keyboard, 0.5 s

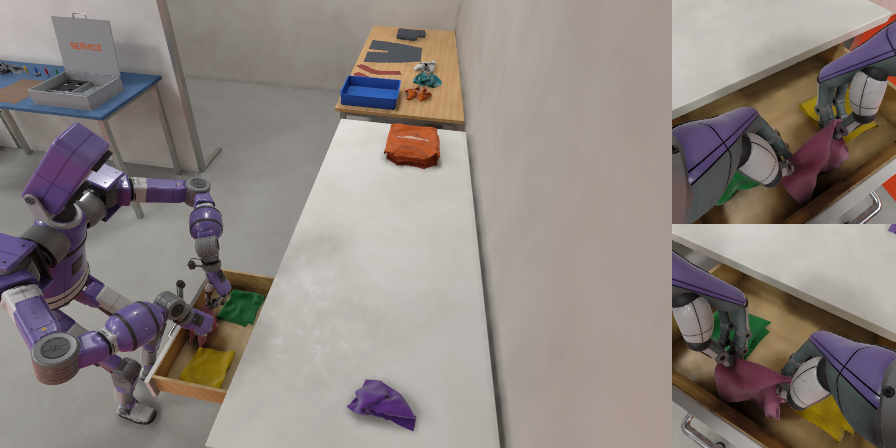R -449 1150 787, -39 85 35, 90 44 -5, 0, tips 16 47 121, 20 59 126, 4 55 125, -12 50 121. L -432 1150 875, -49 85 -19, -85 -42 33, 0, tips 18 -44 122, 22 -57 126, 5 -54 125, -12 -49 121. Base. Camera 1956, 1 66 75, 100 -2 0

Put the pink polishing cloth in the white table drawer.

R> d12 s2 L> d12 s2
